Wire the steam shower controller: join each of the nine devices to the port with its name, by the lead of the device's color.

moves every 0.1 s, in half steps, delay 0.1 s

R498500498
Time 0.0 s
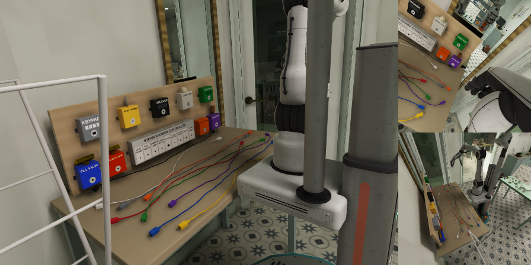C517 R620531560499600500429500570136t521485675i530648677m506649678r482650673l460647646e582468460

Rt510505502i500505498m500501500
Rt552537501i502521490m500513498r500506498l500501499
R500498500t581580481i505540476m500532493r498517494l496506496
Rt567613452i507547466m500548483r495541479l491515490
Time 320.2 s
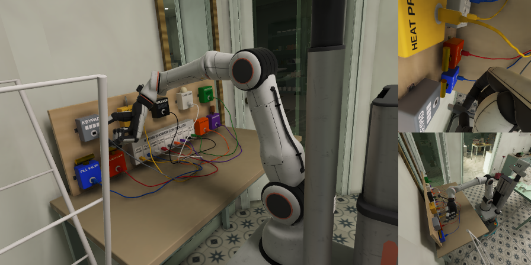C517 R404562469409508459507600503000t524551654i526581657m509564589r486561579l469559572e535513418

Rt501508497i501492496
Rt501506498i501494497
hold
hold
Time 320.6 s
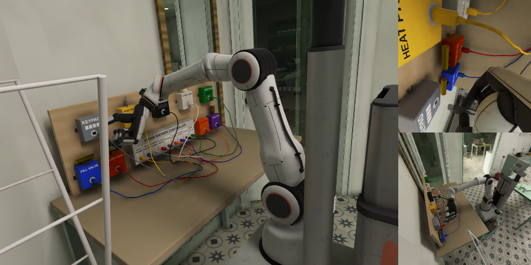C517 R404562469409505459505600500000t524551654i526581657m509564589r486561579l469559572e535513419

R493498506
R484498513498502498500
R481500516
R484498513
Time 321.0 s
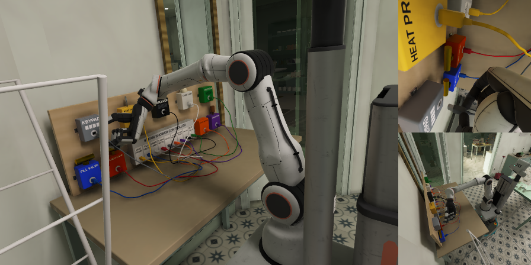C517 R401563472409505459506600499000t524551654i526581657m509564589r486561579l469559572e532515422

R488498511500502500500
R490496510
R491496508
R491498508
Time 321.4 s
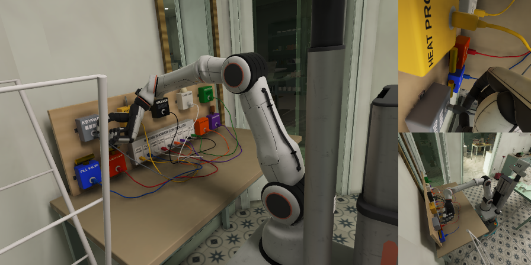C517 R398562474409505460506600498000t524551654i526581657m509564589r486561579l469559572e530516424

hold
R500498502
Rt502507497i502492496
Rt502508497i502491496
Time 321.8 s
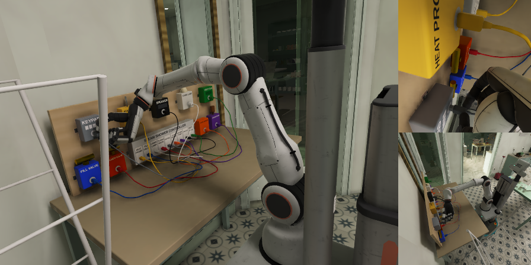C517 R397562475409505460506600498000t523551654i526581657m509564589r486561579l469559572e529516424

R500498500t502511495i502488494m500500501l501500501
R495496505t503517492i503483490r499500501
R490496510t504520490i504480488r499500500
R488496513
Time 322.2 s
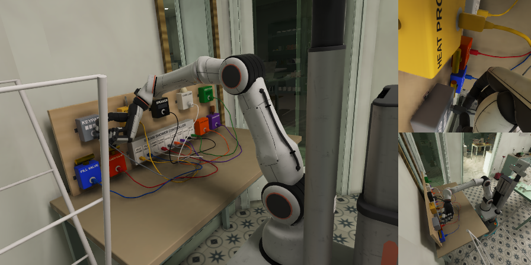C517 R396562476409505460507600498000t523552654i526581657m509564590r485561580l469559572e528517425

R486494513
Rm500500499
hold
hold
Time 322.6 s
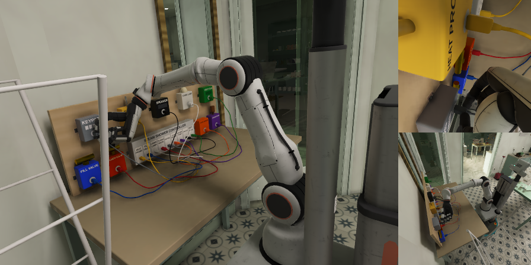C517 R395562477408505460507600498000t522552654i526581657m509564589r485561580l469559572e527517426

R496498503i504480489
R500498500t504512494i503488492m500499504r500499502l501499502
Rt502496501i500503498m500497510r501495505l501499505
R501498504t501486502i498514499m499499509r500497512l502496508
R510498510t500484503i497515501m499499511l501497509
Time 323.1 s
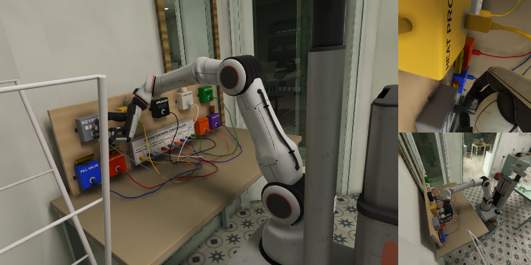C517 R395562476408505460506600498001t524550654i526584655m509562596r486557584l469558576e527517426

R524494516t500489501i498511501m500500508r500500506
R530478518t500497499i499503500m500500505r500500503
R530458516l500500502
R526430505i500499500
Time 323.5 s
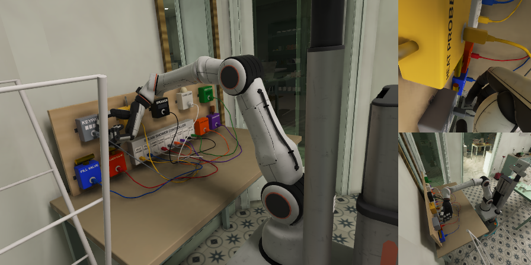C517 R400559480408505460506600498021t524537655i524597656m509562605r486557593l470555584e529517426

R523410493
R529404480
R539410470
R553424459
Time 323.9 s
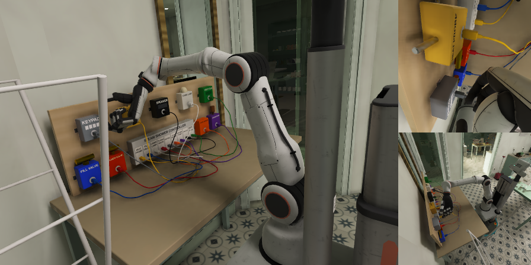C517 R405541478408506460507600499021t524537655i524596656m509562605r486557594l469555585e534514422

R566440452
R572460445
R574476442
R564490452
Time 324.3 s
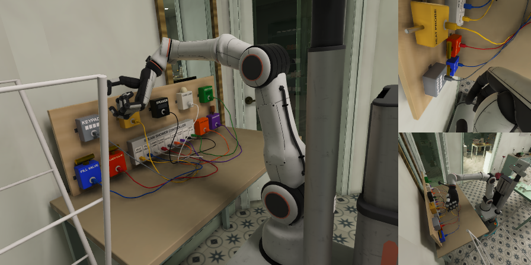C517 R419530467408505461506600499021t524537655i524596656m509562605r486557594l469555585e546510409

R550498463
R525502481
R509502492
hold
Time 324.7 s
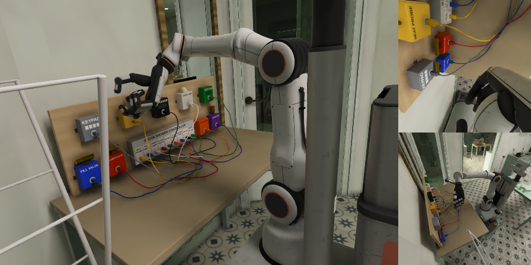C517 R428529460408505461506600499021t524537655i524596656m509562605r486557594l469555585e551510403

hold
hold
hold
hold
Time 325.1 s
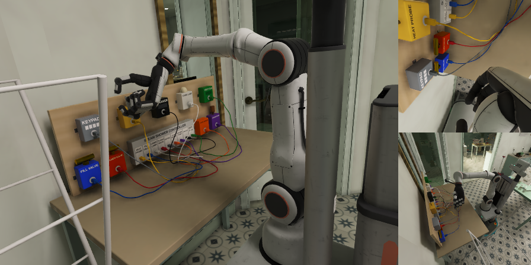C517 R428530460409505460506600499021t524537655i524596656m509562605r486557594l469555585e551510403

hold
hold
hold
hold
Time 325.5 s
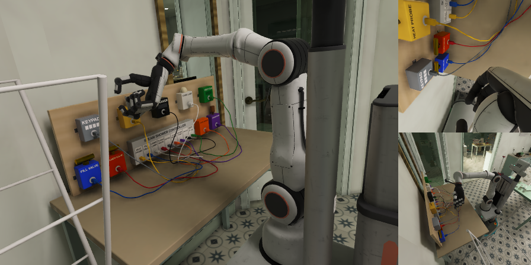C517 R428530460409505460506600499021t524537655i524596656m509562605r486557594l469555585e551510403

hold
hold
hold
hold
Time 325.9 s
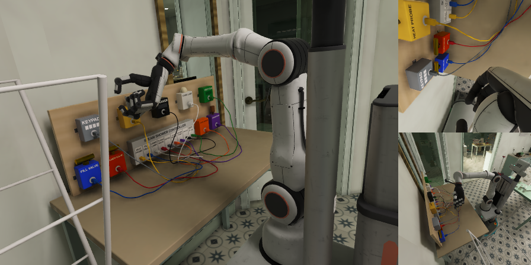C517 R428530460409505460506600499021t524537655i524596656m509562605r486557594l469555585e551510403

done
